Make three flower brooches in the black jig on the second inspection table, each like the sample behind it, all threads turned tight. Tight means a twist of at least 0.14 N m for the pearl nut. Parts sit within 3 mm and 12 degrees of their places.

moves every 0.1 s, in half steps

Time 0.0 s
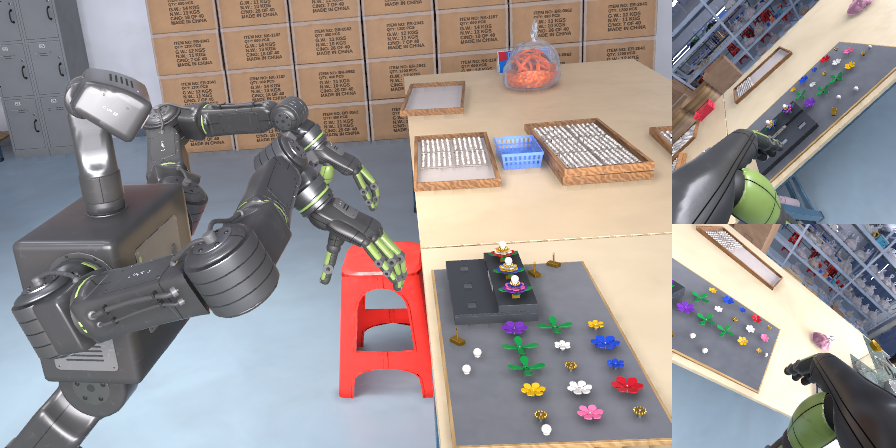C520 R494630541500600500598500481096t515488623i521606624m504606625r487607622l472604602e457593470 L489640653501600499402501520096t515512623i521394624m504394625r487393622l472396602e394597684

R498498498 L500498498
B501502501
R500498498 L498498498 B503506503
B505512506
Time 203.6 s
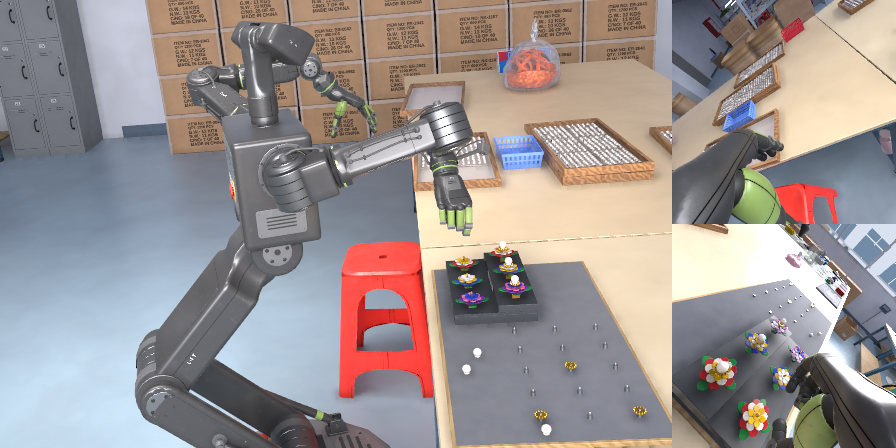C520 R553672683500600500516500401020t517522607i517571608m507543574r490540566l479539559e542599638 L498640810501600499402501480096t515512623i521394624m504394625r487393622l472396602e399597801

hold
hold
hold
Rt500499504i500504506m499500505r500500501
Rt501490513i500515514m499504522r500499514l501498505
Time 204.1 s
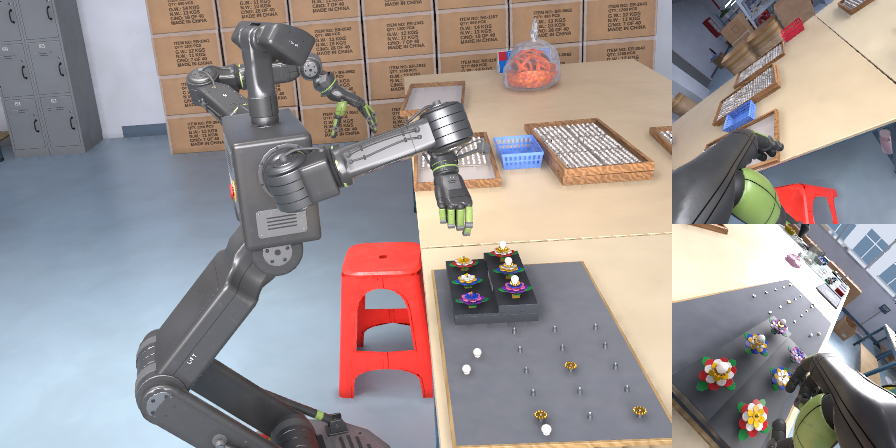C520 R553672683500600500515500401022t517521609i516574612m506543577r490540567l479539559e542599638 L498640810501600499402501480096t515512623i521394624m504394625r487393622l472396602e399597801

Rt501478517i501527516m498527543r498511539l501500526
Rt500470512i503528509m498552545r495544553l497523546
Rt499476504i505517502m499552528r496567539l490557540
Rt498487499i504507499m500537508r499550516l492559518
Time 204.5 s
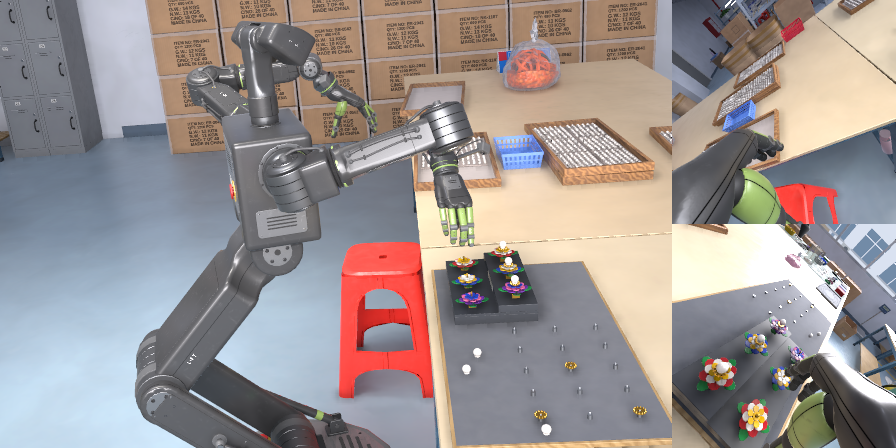C520 R553673683500600500515500401094t517490624i520604625m504594626r486591624l473576611e542599638 L498640810501600499402501480096t515512623i521394624m504394625r487393622l472396602e399597801

Rm500518499r502524500l495541496
Rr502509498l502512495
R499498494t499506501i500495501m500495499r501498499l501493503
R504498475t499511501i500488501m500488500r500490499l501488504
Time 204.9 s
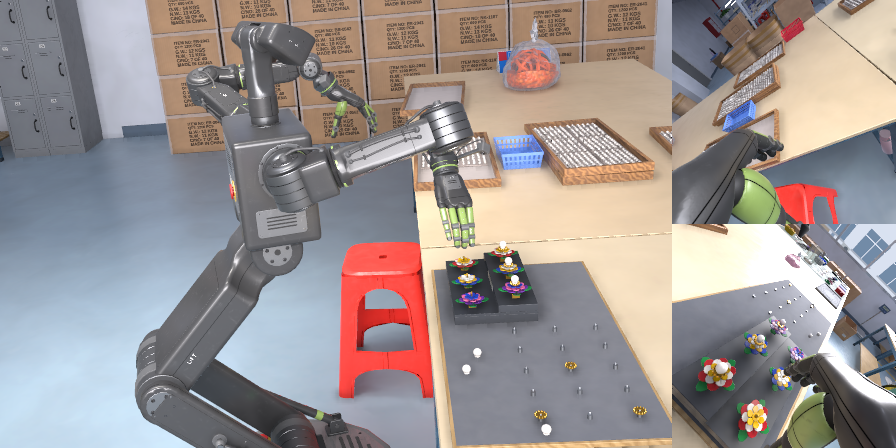C520 R553672682500600500516500401095t515492624i521602625m504601625r488601622l473593608e542599638 L498640810501600499402501480096t515512623i521394624m504394625r487393622l472396602e399597801

R513498452t499514501i500486501m500487500l499488502e495474466
R521500426t500512500i500489500m500488500r500489500l500489500e490464449
R525498407t500511500i500489500m500488500r500488500e491476427
R527498397t500512500i500489500m500488500r500488500l500491499e489488413
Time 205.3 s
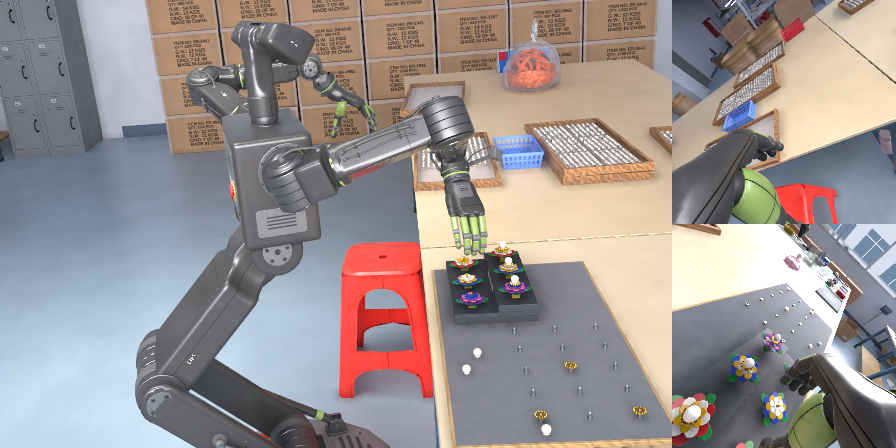C520 R558672665500600500515500401063t515507624i521585626m504585625r488585622l473579609e541594626 L498640810501600499402501480096t515512623i521394624m504394625r487393622l472396602e399597801

R527498397t500511500i500489500m500488500r500488500l500494500
R527500397t500510500i500488500m500488500r500488500l500495500
R527500399t500510500i500488500m500488500r500488500l500495500
R527498399t500510500i500494500m500495500r500495500
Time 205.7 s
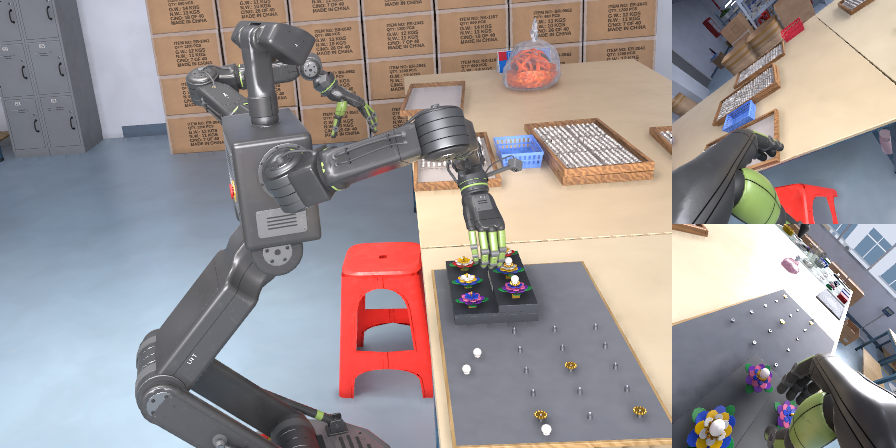C520 R565673643500600500516500401035t515520625i521571626m504570625r488571622l472571609e536593606 L498640810501600499402501480096t515512623i521394624m504394625r487393622l472396602e399597801

R527500397t500505500i500495500m500495500r500495500
R529500395t500504500
R529500397t500502499i500496499m500499500
R527506399t500505499i500496499m500499500
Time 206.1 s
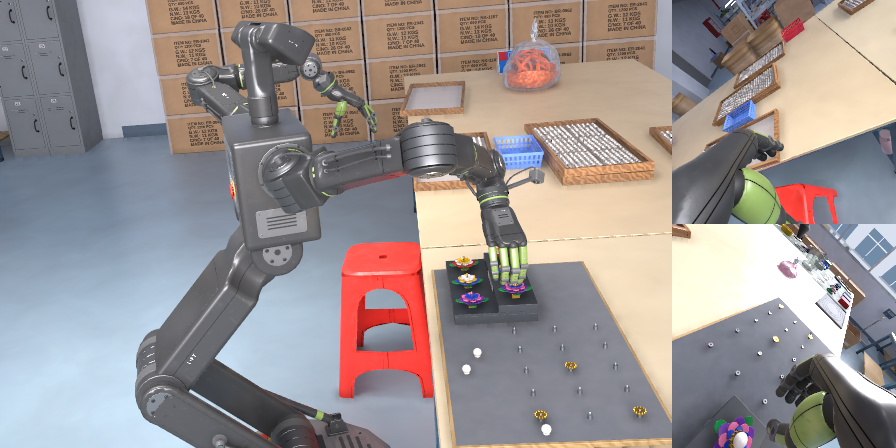C520 R571673620500600500516501401026t515526624i521567625m504568625r488567622l473569609e528596589 L498640810501600499402501480096t515512623i521394624m504394625r487393622l472396602e398597801

R527512399t500501500i500499500e462530437
R526524403i500501500e465546441
R526536405e468548450
R526540405i500501500e472546460
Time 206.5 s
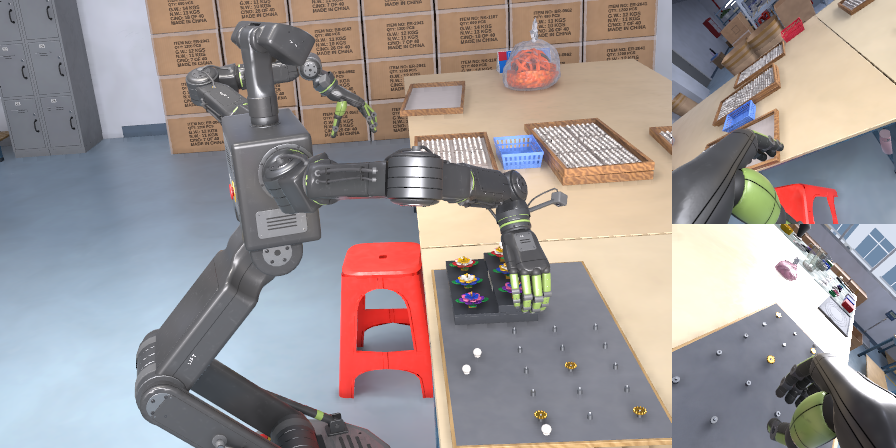C520 R577679599500600500515500401025t515526624i521567625m504567625r488567622l473569609e521604577 L498639810501600499402501480096t515512623i521394624m504394625r487393622l472396602e398597801

R526540405e472548464
R526540405e475540471
R525538411e481526481
R520532428e490522489
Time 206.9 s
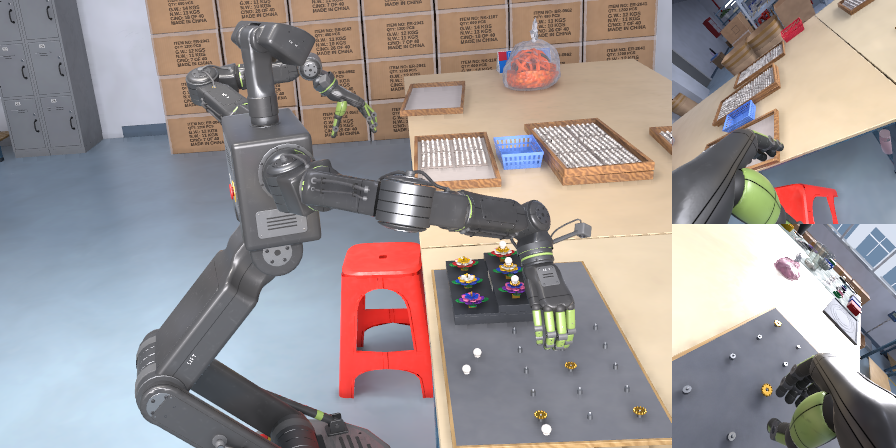C520 R583688579500600500515500401026t515526624i521567625m504567625r488567622l473569609e516612570 L498639810501600499402501480096t515512623i521394624m504394625r487393622l472396602e398597801

R514522447e495512495
R508510473
hold
hold
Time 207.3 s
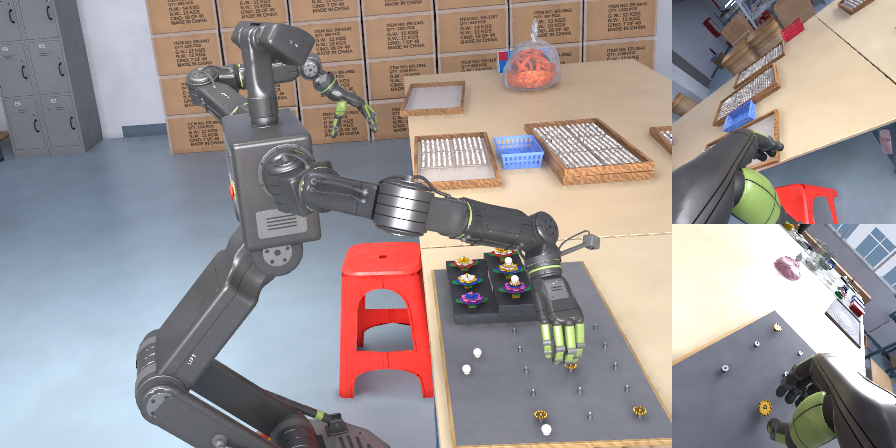C520 R584690574500600500515500401026t515526624i521567625m504567625r488567622l473569609e515614569 L498639810501600499402501480096t515512623i521394624m504394625r487393622l472396602e399597801

hold
hold
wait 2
R503500504
hold
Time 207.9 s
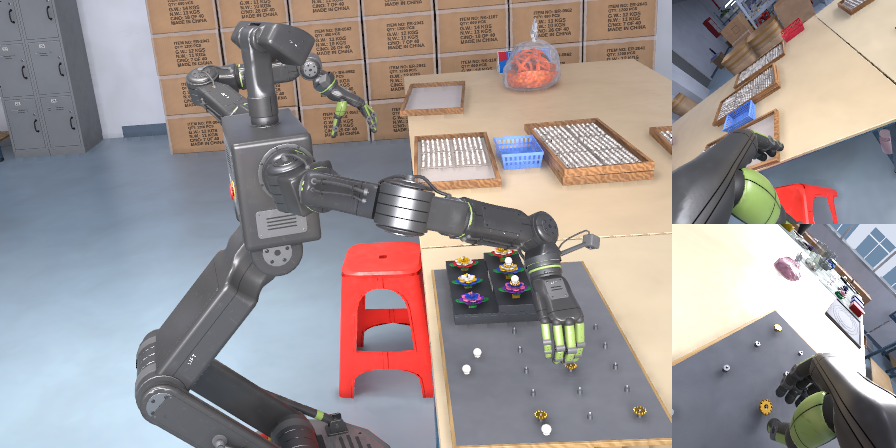C520 R585690574500600500515500401026t515526624i521567625m504567625r488567622l473569609e515614570 L498639810501600499402501480096t515512623i521394624m504394625r487393622l472396602e399597801

hold
hold
R506506499
R512514498
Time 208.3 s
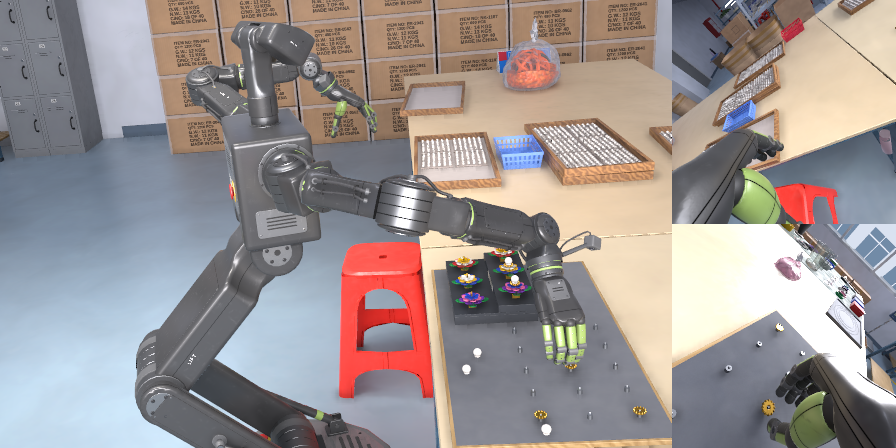C520 R586691574500600500515500401026t515526624i521567625m504567625r488567622l473569609e516614570 L498639810501600499402501480096t515512623i521394624m504394625r487393622l472396602e399597801

R512518498
R508520499
R504522499
R500522498
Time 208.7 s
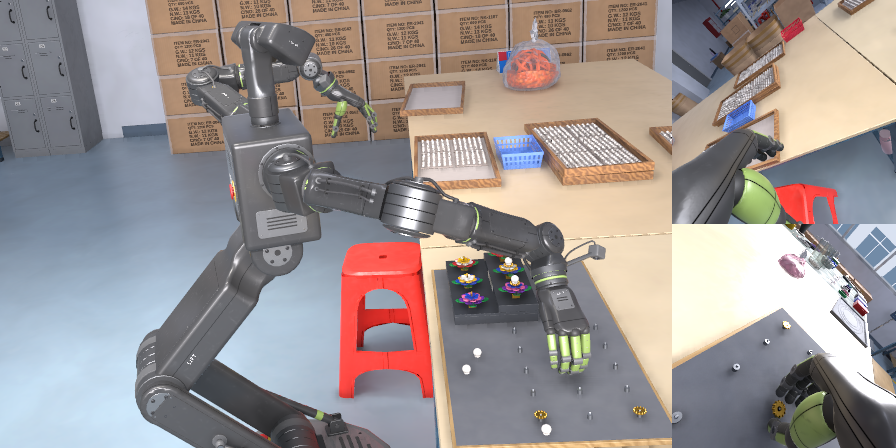C520 R587696574500600500515500401026t515526624i521567625m504567625r488567622l473569609e518616572 L498639810501600499402501480096t515512623i521394624m504394625r487393622l472396602e399597801

R500514500
R500504500
hold
Rt501500500
hold
R500498500
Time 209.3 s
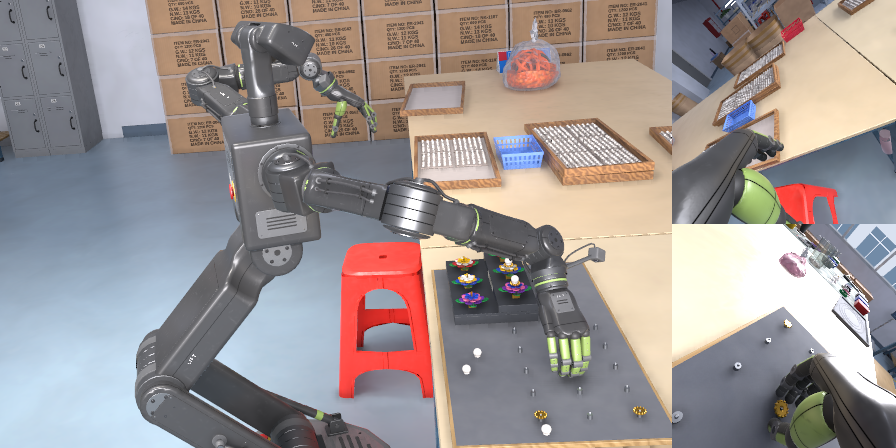C520 R587697574500600501515500401025t515527624i521567625m504567625r488567622l473569609e518616573 L498639810501600499402501480096t515512623i521394624m504394625r487393622l472396602e399597801

R500494500t501505500i500495500m500495500r500495500l500495500
R500494500498500500500t500505500
Ri500495500m500495500r500495500l500495500
Rt500504500i500495500m500495500r500495500l500495500
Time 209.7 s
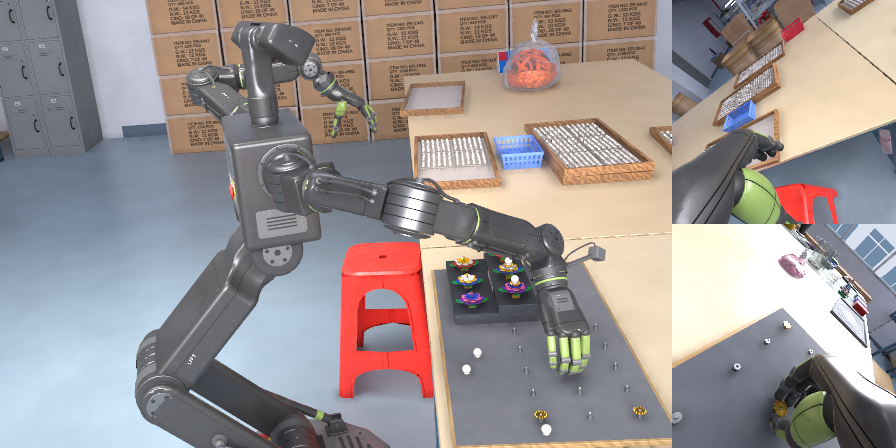C520 R587696574500600500515500401015t515531624i521562625m504561625r488562622l472564609e518616573 L498639810501600499402501480096t515512623i521394624m504394625r487393622l472396602e399597801

Rt500504500i500495500m500495500r500495500l500495500
R500498500t500504500i500495500m500495500r500495500l500495500
Rt500502499i500499499m500499499r500495500l500495500
Rt500503499
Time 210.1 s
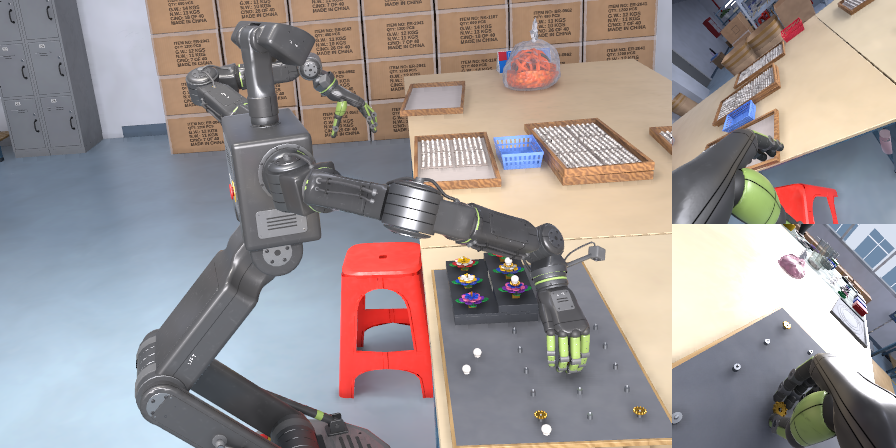C520 R587696574500600500515500401013t515532625i521559625m504559626r488556622l472557609e518616573 L498639810501600499402501480096t515512623i521394624m504394625r487393622l472396602e399597801

hold
hold
hold
R500490500
R500482500
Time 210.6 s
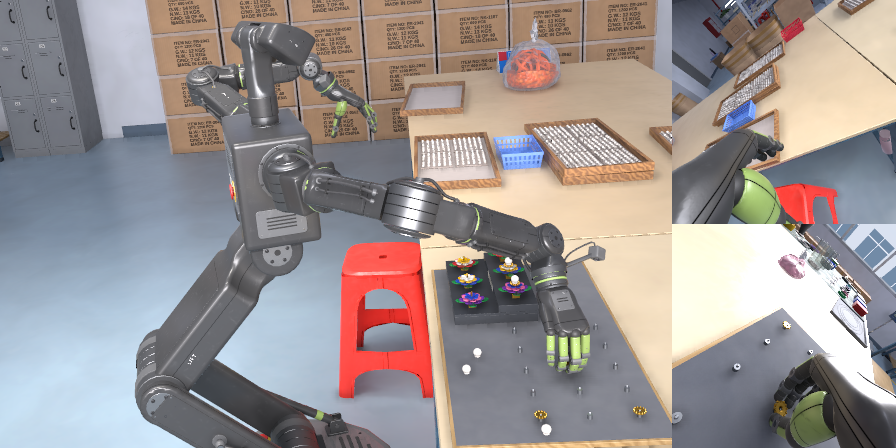C520 R587696574500600500515500401013t515532624i521560625m504560625r488554622l472556609e518616572 L498639810501600499402501480096t515512623i521394624m504394625r487393622l472396602e399597801

R500474500
R497470505
R486472528500498500500
R474474556500496500500
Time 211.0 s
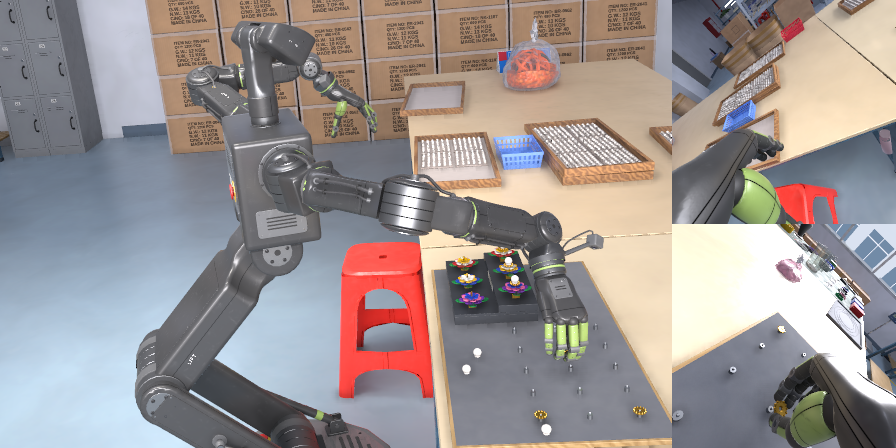C520 R586690577500600500516500401013t515532624i521560625m504560625r488554622l472556609e517614571 L498639810501600499402501480096t515512623i521394624m504394625r487393622l472396602e399597801

R467470578500494500500
R463468588500494500500
R460468595502494502500e512482512
R459468593502494502500e517480518
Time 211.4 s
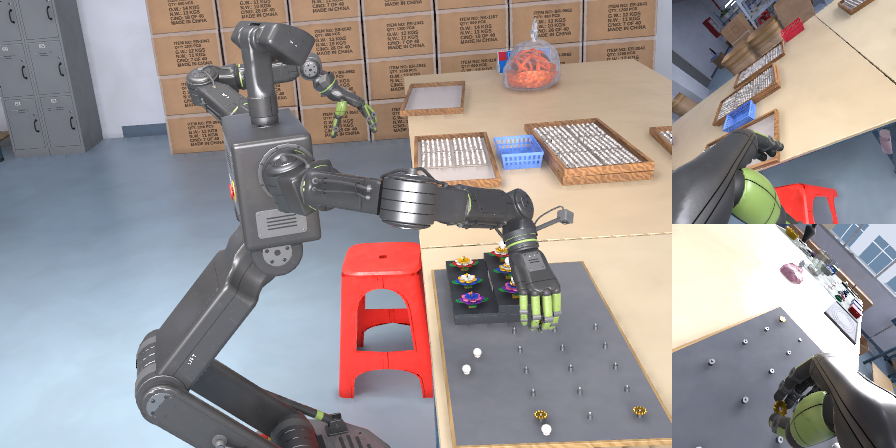C520 R578683595501600500521500402013t515532624i521560625m504560625r488554622l472556609e518611572 L498639810501600499402501480096t515512623i521394624m504394625r487393622l472396602e399597801

R460466595500494502500e524482525
R460468595500494502500e529480532
R460468595500494500500
R459472593500494500500
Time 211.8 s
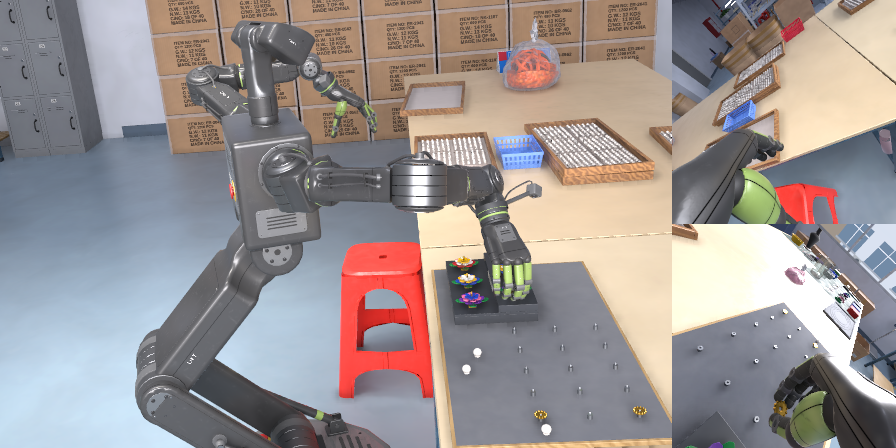C520 R569676616501600499525499403013t515532624i521560625m504560625r488554622l472556609e523607579 L498640810501600499402501480096t515512623i521394624m504394625r487393622l472396602e399597801

R458482595500494502500
R458494597502494502500e542478564
R460506597502492502500e544474576
R458514595500492502500e545486584
